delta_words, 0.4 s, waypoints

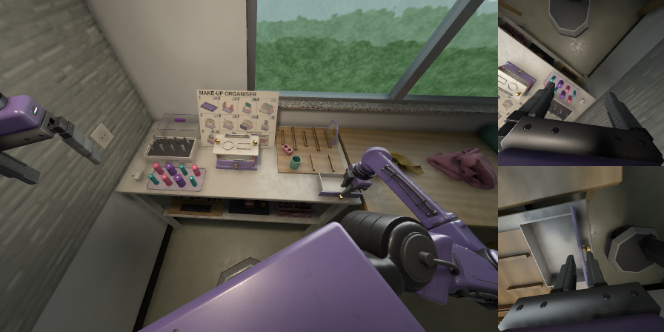R 422 645 340, 0 100 1, -5 1 -100, 22. L -356 258 186, 0 100 0, -90 0 -44, 94. Base. Head -26 54. Camera 727, 0 81 58, 100 0 0

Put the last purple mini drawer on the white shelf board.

R down 39 away 1 tipnear 1 cw 1 L right 0 B500500500
